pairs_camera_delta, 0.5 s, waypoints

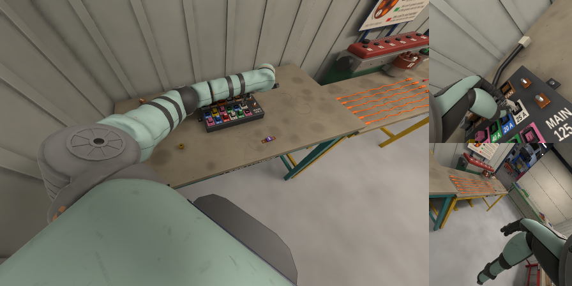R 585 154 113, 3 54 84, 87 -44 25, 81, tips 13 -10 103, 18 89 104, 3 90 105. L 142 -215 698, -2 52 85, 38 79 -48, 2, tips 14 -28 104, 16 -47 106, 6 -38 52. Base. Camera 556, -3 -54 -84

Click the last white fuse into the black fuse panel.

R: position x=+0 y=+0 z=+0 | L: position x=+0 y=+9 z=+12 rotation rx=-0.1 ry=-0.1 rz=+0.2 grip=-2 thumb thumb_x=+2 thumb_y=-14 thumb_z=-5 index index_x=+0 index_y=+14 index_z=-6 middle middle_x=+0 middle_y=+0 middle_z=+1 | base forward=+0 left=+0 turn_left=+0.0
